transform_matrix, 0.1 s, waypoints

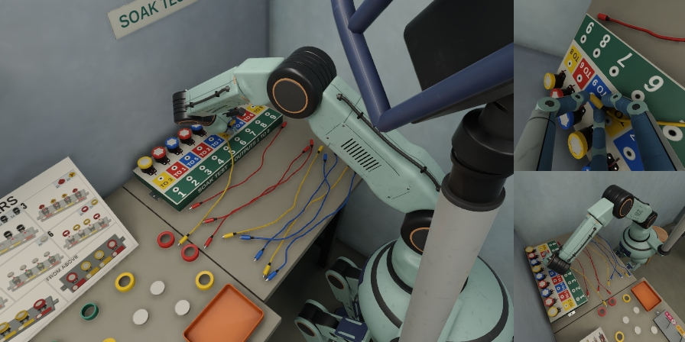R 600 -75 60, 11 -67 -74, -11 73 -68, 17, tips 0 -25 147, 10 6 147, -11 6 147. Base. Camera -1 489 781, 43 -49 -76, -77 -64 -3
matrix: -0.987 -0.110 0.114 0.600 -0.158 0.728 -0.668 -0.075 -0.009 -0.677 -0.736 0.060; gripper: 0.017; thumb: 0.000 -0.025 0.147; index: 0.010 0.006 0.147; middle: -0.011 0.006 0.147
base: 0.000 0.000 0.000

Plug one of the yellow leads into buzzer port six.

matrix: -0.987 -0.085 0.135 0.600 -0.159 0.578 -0.800 -0.072 -0.011 -0.811 -0.584 0.060; gripper: 0.002; thumb: 0.000 -0.020 0.146; index: 0.002 0.001 0.142; middle: -0.003 0.003 0.144
